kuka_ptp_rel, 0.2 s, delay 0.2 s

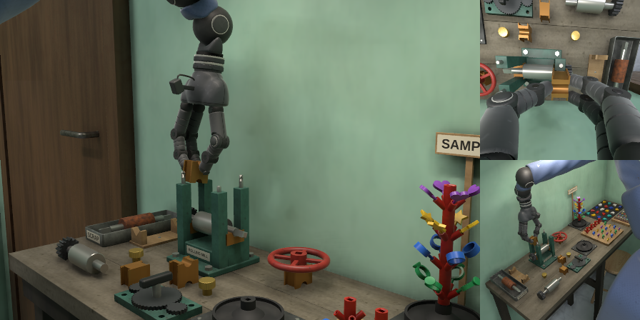R joints 130 13 -115 98 -68 44 74, 700 56 1011, -12 3 -99, -16 99 5, 21, tips 0 -22 176, 15 21 178, -15 21 178. Torso joints 500. Camera 226 -844 1172, 53 83 -15, 84 -54 -1

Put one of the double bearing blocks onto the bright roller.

PTP_REL {A1 -0.04, A2 0.89, A3 0.67, A4 1.96, A5 0.86, A6 -2.81, A7 1.60}
GRIP(6.1)
